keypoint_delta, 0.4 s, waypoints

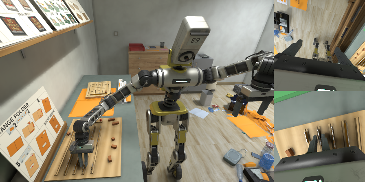R -270 721 504, 3 94 -34, -100 0 -8, 15. L 483 377 511, 0 100 0, -99 0 -13, 110. Base. Camera 1603, 1 48 88, 100 -2 0

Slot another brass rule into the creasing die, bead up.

R500504500499501499499500499 L500500500 B500500500
